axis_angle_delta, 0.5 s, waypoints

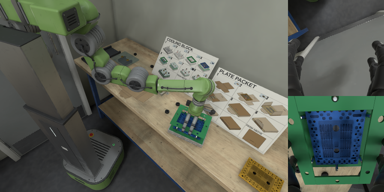R 163 -715 83, 0 1 -100, -99 10 0, 126, tips 18 -84 140, 18 86 139, -18 86 139, -18 -85 140. L 133 488 -8, 0 0 -100, -70 71 0, 126, tips 18 74 147, 18 -74 147, -18 -74 147, -18 74 147. Base. Camera -447 -696 832, 64 28 -71, 41 -91 0

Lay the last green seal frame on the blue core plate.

right position: 0.0 -0.1 -1.2; rotation: -0.99 -0.01 -0.15 0.1; thumb: 0.0 2.6 0.9; index: 0.0 -3.6 1.1; middle: 0.0 -3.6 1.1; ring: 0.0 3.4 1.0
left position: 0.0 0.0 0.0
base: 0.0 0.0 0.0
